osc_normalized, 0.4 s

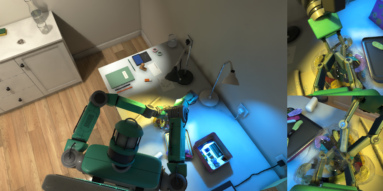R 514 -201 793, -57 52 -63, 67 74 0, 0. L 524 -186 834, 38 -64 -67, -86 -51 0, 3. Base. Camera -180 -210 2345, 47 14 -87, 22 -97 -4

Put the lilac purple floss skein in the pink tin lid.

[-0.050, 0.022, -0.007, -0.043, -0.039, -0.001, 0.59, 0.000, 0.000, 0.000, 0.000, 0.000, 0.000, 0.92, 0.000, 0.000, 0.000]
